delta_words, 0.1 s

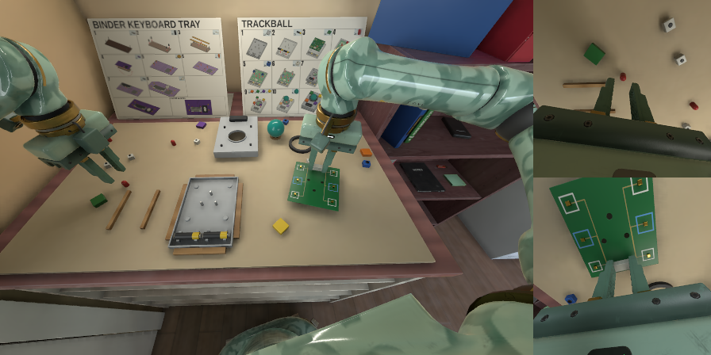R 126 321 296, 0 100 0, -96 0 27, 22. L -345 303 258, 1 100 -1, 23 0 97, 25. Base. Head -16 51. Camera 365, 0 78 63, 100 0 0

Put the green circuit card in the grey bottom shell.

R left 12 up 18 near 6 cw 8 close 22 L right 0
